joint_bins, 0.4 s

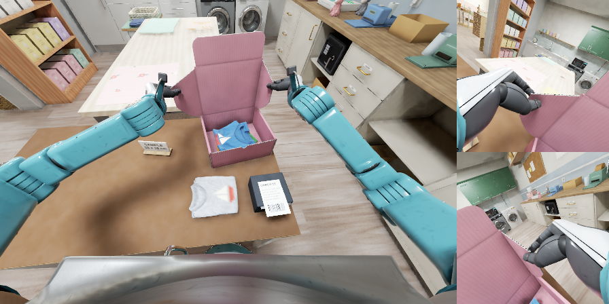R joints 46 31 -38 107 3 -63 120, 646 -158 1064, 67 61 -42, 67 -74 0, 0, tips 17 37 124, 17 50 125, 7 44 63. L joints 58 42 -60 117 -1 -78 145, 611 178 1064, 76 -49 -42, -54 -84 0, 0, tips 15 -40 123, 17 -53 126, 6 -45 63. Torso joints 319. Base. Head 0 54. Camera 137 0 1365, 58 0 -81, 0 -100 0

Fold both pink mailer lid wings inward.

123 101 119 135 79 86 147 0 128 128 128 128 128 128 128 128 128 130 95 117 123 100 75 141 0 128 128 128 128 128 128 128 128 128 128 128 128 128 128 128
